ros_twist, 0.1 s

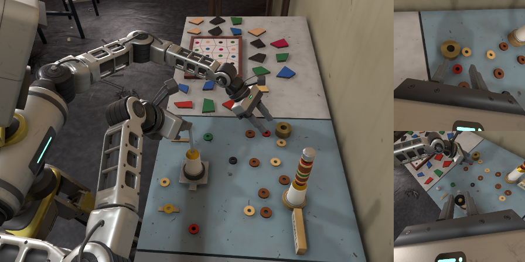R 401 138 250, 38 60 -71, 84 -54 0, 25. L 629 342 49, 65 -27 -71, -39 -92 0, 48. Base. Camera 535 -427 848, -12 66 -74, 99 11 -5

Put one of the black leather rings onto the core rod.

right_twist: {linear: {x: 0.019, y: 0.026, z: -0.001}, angular: {x: 0.00, y: 0.00, z: 0.00}}
right_gripper: {position: 0.000}
left_twist: {linear: {x: 0.005, y: -0.007, z: -0.030}, angular: {x: 0.00, y: 0.00, z: 0.00}}
left_gripper: {position: 0.044}
cmd_vel: {linear: {x: 0.000, y: 0.000}, angular: {z: 0.00}}
